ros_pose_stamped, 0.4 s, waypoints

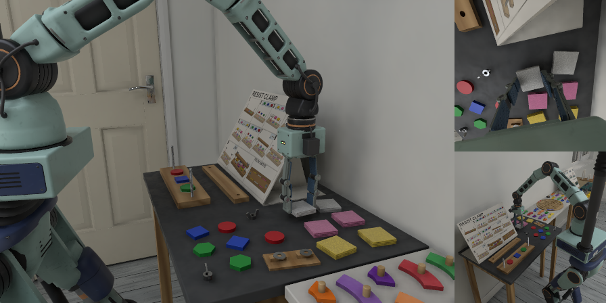R 599 54 41, 0 0 -100, 96 28 0, 55. Base. Camera 355 -714 386, 9 96 -26, 99 -10 -3
pose: {position: {x: 0.5989, y: 0.0539, z: 0.0406}, orientation: {x: 0.599, y: 0.800, z: 0.000, w: 0.002}}
gripper: {position: 0.0551}
base: {forward: 0.0000, left: 0.0000, turn_left: 0.000}

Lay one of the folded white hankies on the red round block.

pose: {position: {x: 0.5502, y: 0.0767, z: 0.1010}, orientation: {x: 0.603, y: 0.798, z: 0.002, w: -0.001}}
gripper: {position: 0.0493}
